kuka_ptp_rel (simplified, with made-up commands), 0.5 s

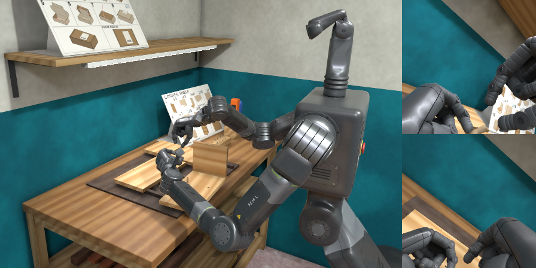R joints 54 14 -50 107 8 -98 53, 538 -41 202, 26 -1 -97, 96 -4 26, 8, tips 15 30 124, 15 64 126, 6 44 75, -10 41 66, -21 39 60. L joints 28 9 -27 79 96 -30 -2, 556 -48 146, 1 -99 -17, -97 3 -26, 0, tips 18 -35 106, 20 -53 108, 6 -44 68, -10 -42 61, -21 -40 54. Torso joints 313. Base. Camera -106 1038 689, 43 -84 -34, -88 -47 3

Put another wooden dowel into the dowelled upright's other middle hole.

R: PTP_REL {A1 -0.07, A2 0.15, A3 0.10, A4 0.06, A5 0.06, A6 0.09, A7 -0.08}
R: GRIP(8.4)
L: PTP_REL {A1 -0.07, A2 -0.03, A3 -0.18, A4 0.28, A5 -0.39, A6 0.23, A7 0.42}
L: GRIP(0.5)
